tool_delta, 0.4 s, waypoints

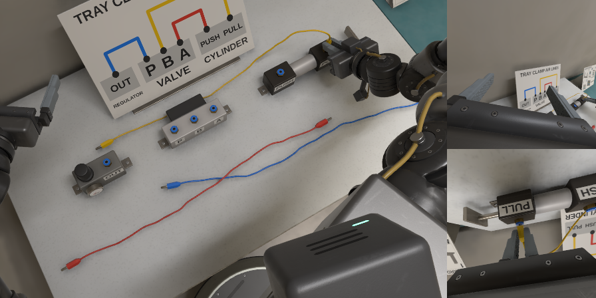R 266 1034 640, -39 57 72, -87 2 -49, 12. L -351 722 376, 6 27 96, 100 1 -7, 110. Camera 1119, 0 94 33, 100 0 0

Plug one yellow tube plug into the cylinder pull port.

R510500507500501500488 L500500502500500500500
